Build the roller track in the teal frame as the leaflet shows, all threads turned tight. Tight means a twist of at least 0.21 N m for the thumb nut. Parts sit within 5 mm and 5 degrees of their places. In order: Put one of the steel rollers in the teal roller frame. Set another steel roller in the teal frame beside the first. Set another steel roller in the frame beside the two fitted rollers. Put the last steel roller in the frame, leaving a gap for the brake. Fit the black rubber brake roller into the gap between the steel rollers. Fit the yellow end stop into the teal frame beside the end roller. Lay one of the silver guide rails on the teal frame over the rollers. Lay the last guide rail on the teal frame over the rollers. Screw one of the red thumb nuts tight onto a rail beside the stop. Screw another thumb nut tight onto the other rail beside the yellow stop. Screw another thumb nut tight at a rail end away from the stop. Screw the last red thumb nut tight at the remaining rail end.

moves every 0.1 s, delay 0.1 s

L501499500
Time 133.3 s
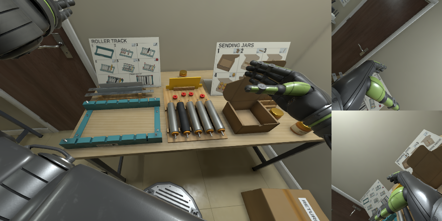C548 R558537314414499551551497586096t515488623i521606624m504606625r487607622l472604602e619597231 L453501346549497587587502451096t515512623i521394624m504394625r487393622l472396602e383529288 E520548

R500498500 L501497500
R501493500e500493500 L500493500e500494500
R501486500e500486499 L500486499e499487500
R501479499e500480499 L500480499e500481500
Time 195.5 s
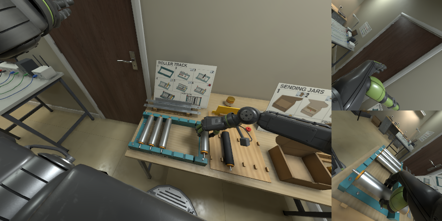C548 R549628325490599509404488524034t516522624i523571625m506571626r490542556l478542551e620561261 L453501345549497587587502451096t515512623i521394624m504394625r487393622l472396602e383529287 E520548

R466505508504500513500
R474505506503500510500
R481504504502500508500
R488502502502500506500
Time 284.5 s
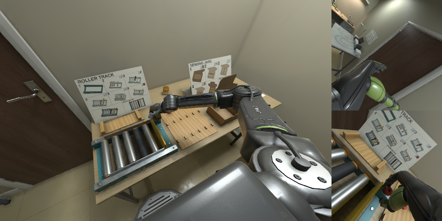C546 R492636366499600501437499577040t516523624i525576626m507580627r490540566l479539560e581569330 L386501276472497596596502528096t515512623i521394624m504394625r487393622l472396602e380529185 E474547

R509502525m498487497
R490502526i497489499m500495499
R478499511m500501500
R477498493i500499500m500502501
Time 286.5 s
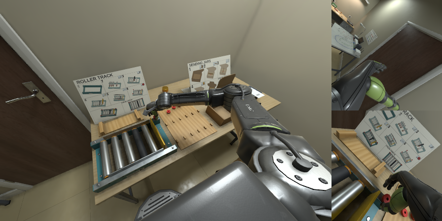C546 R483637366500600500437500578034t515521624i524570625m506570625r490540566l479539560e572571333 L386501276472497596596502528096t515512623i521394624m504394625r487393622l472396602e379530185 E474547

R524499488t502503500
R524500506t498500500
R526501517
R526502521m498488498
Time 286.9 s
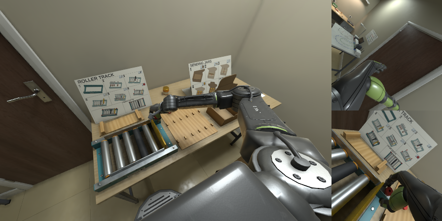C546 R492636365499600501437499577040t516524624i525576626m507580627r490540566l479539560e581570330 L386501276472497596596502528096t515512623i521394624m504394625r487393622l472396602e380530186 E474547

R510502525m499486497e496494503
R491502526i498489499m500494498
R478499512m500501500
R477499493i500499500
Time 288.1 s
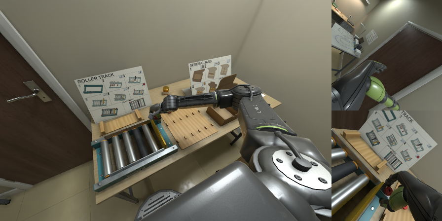C546 R491636365499600501437499577040t516523624i525576626m507581627r490540566l479539560e581569331 L386501276472497596596502528096t515512623i521394624m504394625r487393622l472396602e380529185 E474547

R510502525m498486497
R492501525i497489499m499494498
R483499505m500501500
R488499483i500499500
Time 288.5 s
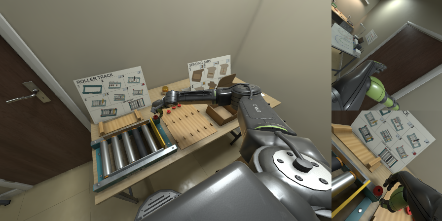C546 R490637373499600500437500578031t515523624i523569625m506568624r490540566l479539560e576569332 L386501276472497596596502528096t515512623i521394624m504394625r487393622l472396602e379529185 E474547

R495499481
hold
Ri500501500
hold
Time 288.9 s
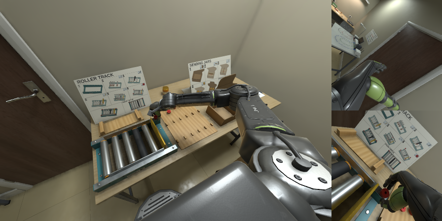C546 R489637368500600500438499578032t515523624i524570625m506570625r490540566l479539560e576570332 L386501276472497596596502528096t515512623i521394624m504394625r487393622l472396602e379530186 E474547

hold
hold
R495499505
R489499510
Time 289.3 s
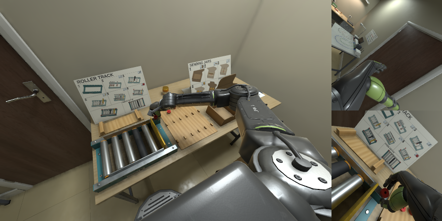C546 R488637369500600500438500578033t515522625i523570625m506570625r490540566l479539560e575570332 L386501276472497596596502528096t515512623i521394624m504394625r487393622l472396602e379530185 E474547

R484498502e482498506
R483498490
R497499478t503511499
R515499473500500500500t502510499
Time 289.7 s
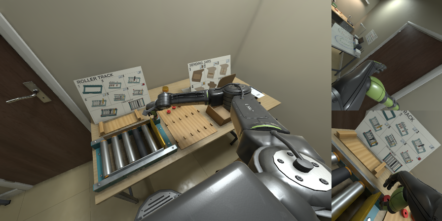C546 R483637366500600500438500578034t515522625i523571625m506570625r490540566l479539560e572570333 L386501276472497596596502528096t515512623i521394624m504394625r487393622l472396602e379529185 E474547

R525499487t501502499
R524498506t500499500
R526501517
R524502520m498488497
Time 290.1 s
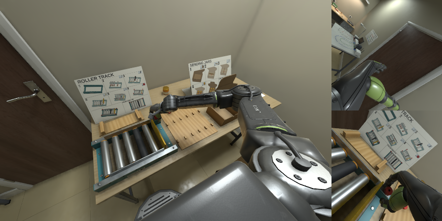C546 R492636366499600500437499577040t515524624i525576626m507581627r490540566l479539560e581569331 L386501276472497596596502528096t515512623i521394624m504394625r487393622l472396602e380530186 E474547

R509502525m499486497
R491502526i498489499m500494499e478498509
R478499511m500500501
R477498493i500499500m500503501
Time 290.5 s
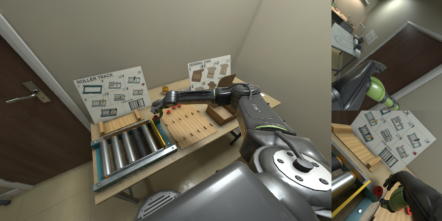C546 R489637374500600500437500578031t515523624i524569625m506568625r490540566l479539560e574568333 L386501276472497596596502528096t515512623i521394624m504394625r487393622l472396602e379530185 E474547

R478499483i500501500
R480498478t507502500
R494498472t512508500
R513498473t509510500
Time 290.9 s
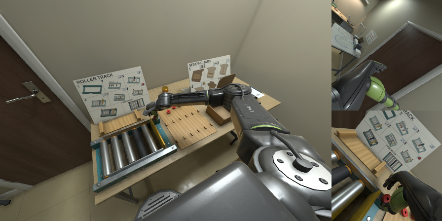C546 R483637366500600500437500578035t515521624i524570625m506571625r490540566l479539560e572570333 L386501276472497596596502528096t515512623i521394624m504394625r487393622l472396602e379530185 E474547

R524499488t501503500
R524499506t498500500e518493495
R526501517e515491496
R525502521m498488497
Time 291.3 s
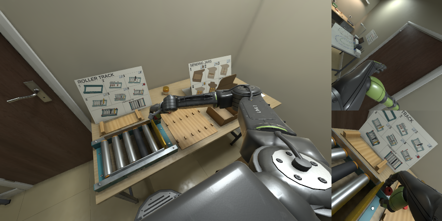C546 R491636365499600500437499577040t515524624i525576626m508581627r490540566l479539560e580569331 L386501276472497596596502528096t515512623i521394624m504394625r487393622l472396602e380530185 E474547

R510502526m498486496
R491502526i497490499m499494498
R478499511m500500501
R477499493i500499500m501503501
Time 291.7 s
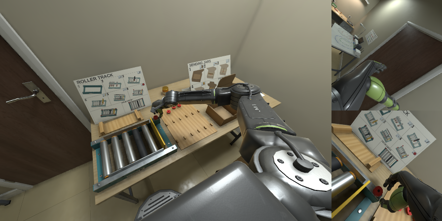C546 R489637374500600500437500578031t515523624i523570625m506568624r490540566l479539560e574569333 L386501276472497596596502528096t515512623i521394624m504394625r487393622l472396602e379530185 E474547

R478499483
R480498478t507502500i501501500m500501500
R494498472t512508500e502502499
R513498473t511511500e517498495
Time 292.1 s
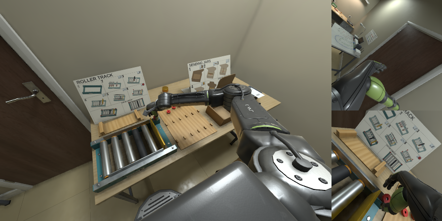C546 R483637366500600500437500578035t514521624i524571625m506571625r490540566l479539560e572570333 L386501276472497596596502528096t515512623i521394624m504394625r487393622l472396602e379530185 E474547

R524499488t502503500
R524499506t499500500
R526501517t497498500
R525502521m498489498
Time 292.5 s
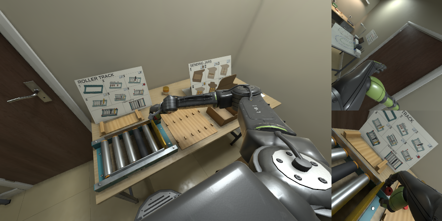C546 R491637365499600500436499577039t516523624i525573625m508581627r490540566l479539560e580569331 L386502276472497596596502528096t515512623i521394624m504394625r487393622l472396602e380530186 E474547

R511502527m498485497
R496502531i497493499m498486497
R480500513i497494500m500498500
R477499494i499499500m500503501e479501507
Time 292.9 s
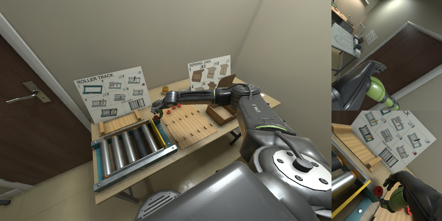C546 R489638374500600500437500578031t515523624i524570625m506567624r490540566l479539560e574569332 L386501276472497596596502528096t515512623i521394624m504394625r487393622l472396602e379529185 E474547

R478498483
R480497478
R493497469t513504501m500501500
R508497465t518506502
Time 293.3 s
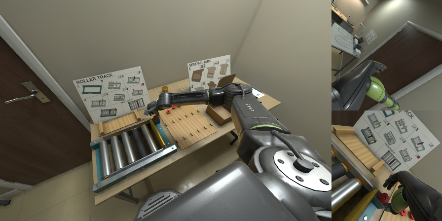C546 R484637366500600500437500578036t508519624i523570625m506570625r490540566l479539560e572570333 L386501276472497596596502528096t515512623i521394624m504394625r487393622l472396602e379530185 E474547

R521498486t510505500
R523500506t502501500
R525501516t499499500m499492498
R526502521m498488497
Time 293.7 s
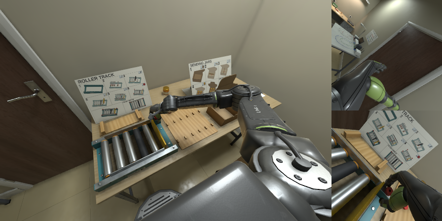C546 R491637365499600500436499577038t516524624i524571625m509582627r490540566l479539560e581569331 L386501276472497596596502528096t515512623i521394624m504394625r487393622l472396602e380530186 E474547

R512502528m497484497e496494503
R498502532501502498500i497495500m499485497
R488499508500493500500i498495499m500496499
R489498484500485500500i500499500m500503501
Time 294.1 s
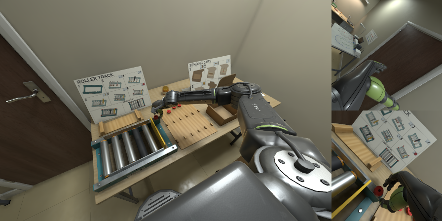C546 R490637373500600500434500575030t515523624i524571625m506566624r490540566l479539560e576567332 L387501276472497596596502528096t515512623i521394624m504394625r487393622l472396602e379529185 E474547

R495498481501482500500
R499498491501481500500
R501498499500481500500m500502500
R502499502500482500500
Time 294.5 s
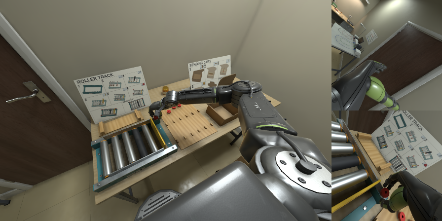C546 R489637368500600500416500554033t515523624i524571625m506570625r490540566l479539560e577565333 L386501276472497596596502528096t515512623i521394624m504394625r487393622l472396602e379530186 E474547

R502499501500489500500
R501499500500496500500
hold
hold
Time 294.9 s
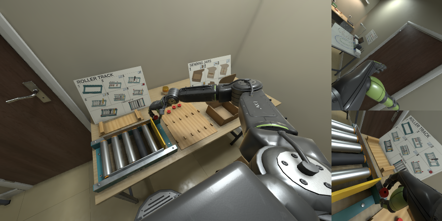C546 R489637369500600500410500545033t515523624i524571625m506571625r490540566l479539560e577564332 L386501276472497596596502528096t515512623i521394624m504394625r487393622l472396602e379530185 E474547

R500498498t500505500i500495500m500496500
R500498498
Ri500495500m500496500
Rt500504500i500495500m500495500
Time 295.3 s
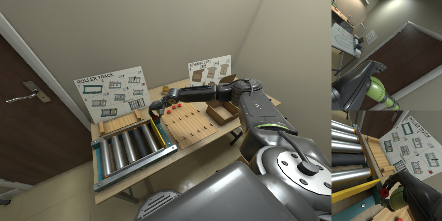C546 R489637368500600500411500545024t515527625i524566626m506567626r490540566l479539560e577564333 L386501276472497596596502528096t515512623i521394624m504394625r487393622l472396602e379530185 E474547

Rt500501500i500499500m501500500
Rt501511497i499494498m500496498r500500499l500500499
Rt502521493i498490496m500491496r500500497l500500497
Rt503528490i498486496m499487495l501500497
Rt502526490r500500497
Rt502526490i498485495m500487495r500500497l501501497
hold
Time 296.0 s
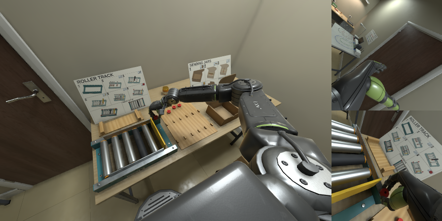C546 R489637368500600500411500545021t516530624i525565626m506566625r490540563l479539557e577564333 L386501276472497596596502528096t515512623i521394624m504394625r487393622l472396602e379530185 E474547

Rr500500497
R500499499500501500500r500500497l500500498
R500499498500507500500
R500499498500514500500r500501497l500500498
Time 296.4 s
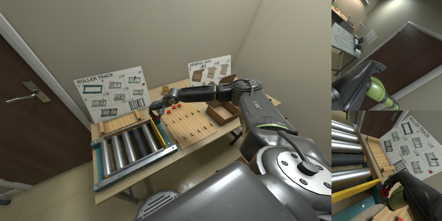C546 R489637368500600500412500547021t515530624i525564625m506566625r490540559l479540554e577565333 L386501276472497596596502528096t515512623i521394624m504394625r487393622l472396602e379530185 E474547

R500498498500518500500
R501498499500519500500e498503500
R501498499500519500500t507526490i497487496r499501499l500501499
R501498500500519500500
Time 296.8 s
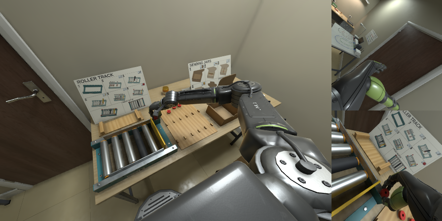C546 R489637368500600500426500568020t510530623i525563625m507567625r490541557l479540552e577567332 L386501276472497596596502528096t515512623i521394624m504394625r487393622l472396602e379530185 E474547

R501498500500519501500t511526490m498485494r499501499
R502498501500518501500
R502498501500512500500t515526490r500502499l500501499
hold
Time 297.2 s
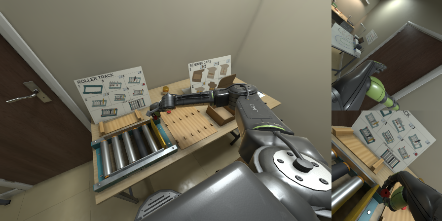C546 R489637368499600500446500584019t508531623i526562625m506567625r490542556l478541551e575570333 L386501276472497596596502528096t515512623i521394624m504394625r487393622l472396602e379530185 E474547

hold
R502498501500508500500t516526490i496488496
R502498501500515500500e491500503
R502498501500518500500t517526490i496487495
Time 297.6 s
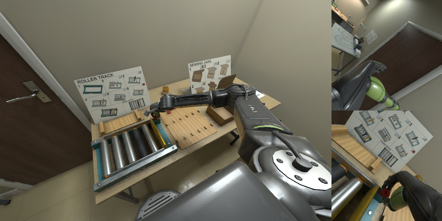C546 R488637368499600500453500588019t509531623i525563625m506567625r490543556l478542551e573570333 L386501276472497596596502528096t515512623i521394624m504394625r487393622l472396602e379530185 E474547

R502498501500518499500
R502498500500519499500t518527489
R503498501500518500500
R503498501500512500500t520527489
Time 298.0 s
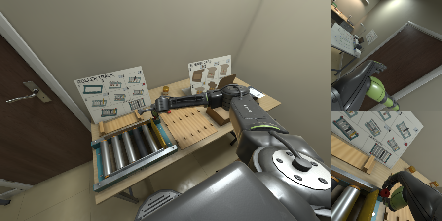C546 R488637368500600500476500597019t509530623i525562625m506567625r490543556l478542551e569572334 L386501276472497596596502528096t515512623i521394624m504394625r487393622l472396602e380530185 E474547

hold
hold
Rt509526489i496486495m500482493
Rt491516494i497489496m500485494
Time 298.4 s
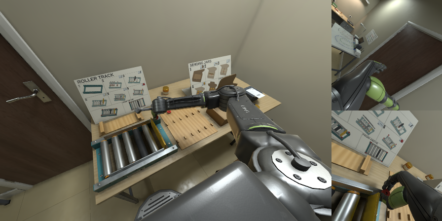C546 R488637368499600500483500598000t529549617i524559624m505565625r490543556l478542551e568572334 L386501276472497596596502528096t515512623i521394624m504394625r487393622l472396602e380529185 E474547

R506498497t490504500i498490497m500487495
Rt494503500
Rt494494503i500495498m500494497r500499502l500499501
Rt491479507i500505500m500503500r500498506l501498505
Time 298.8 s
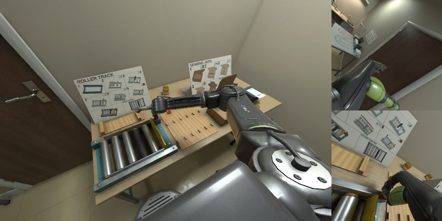C546 R488636368499600501483499599000t526553617i523560625m506562625r490543556l478542551e568572333 L387501276472497596596502528096t515512623i521394624m504394625r487393622l472396602e380530185 E474547

Rt491472507i500512501m500510501r500499506l501498506
Rt492470506i500513501m500511501r500498508l501498507
Rt493470505
Rt493473503m500503500
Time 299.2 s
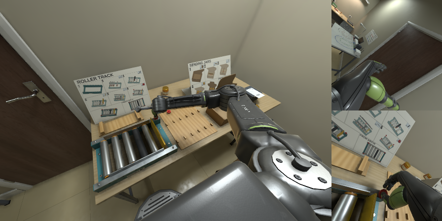C546 R488635369499600501484499599025t518532622i523572626m506572625r490541564l479539558e567572334 L386501276472496596596502528096t515512623i521394624m504394625r487393622l472396602e379530186 E474547

Rt497490501i500501500l500500501
Rt501503500
Rt502507500i500499500
Rt502506500
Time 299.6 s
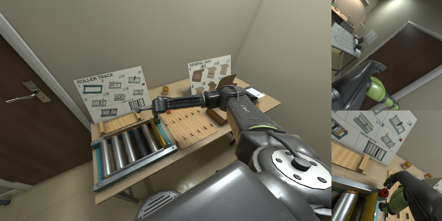C546 R489637368500600500484500599043t514516625i524574626m506574625r490540566l479539559e567572334 L386501276472497596596502528096t515512623i521394624m504394625r487393622l472396602e379530185 E474547

hold
hold
hold
hold
R501493500t500498500i500502500m500502500
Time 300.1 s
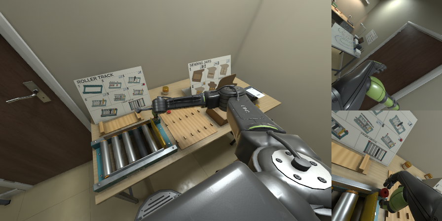C546 R489637368500600500483500599038t515520625i524573626m506574625r490540566l479539559e567572334 L386501276472497596596502528096t515512623i521394624m504394625r487393622l472396602e379530185 E474547

R501485500
R501476500
R503472501501501501500
R513479509505503502500
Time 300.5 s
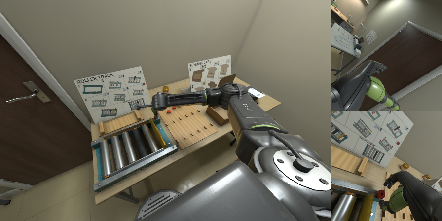C546 R489628368500600501484499599042t515518625i524575626m506576625r490540566l479539559e569569334 L386501276472497596596502528096t515512623i521394624m504394625r487393622l472396602e379530185 E474547

R524490518510506504500e521495495
R531501524513508506500
R534507526513509507500
R536511529510509505500
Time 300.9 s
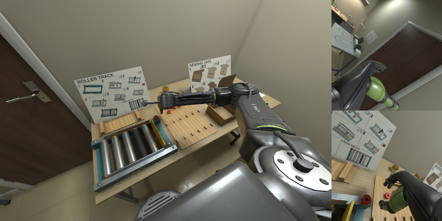C546 R501628378494598518495482598042t515518625i524575626m506576625r490540566l479539559e579569331 L386501276472497596596502528096t515512623i521394624m504394625r487393622l472396602e379530185 E474547

R537511532506510503500
R538511534500510501500e512498495
R537511534495510500500e507495498
R535509534492510498500e500495501
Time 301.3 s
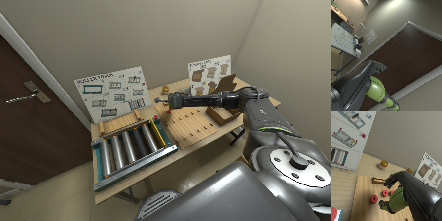C546 R517633393494598520510480597042t515518625i524575626m506576625r490540566l479539559e585569328 L386501276472497596596502528096t515512623i521394624m504394625r487393622l472396602e379530185 E474547

R532509531489509497500e495496503
R527506526489508497500
R522505520491506498500
R515503514493504498500
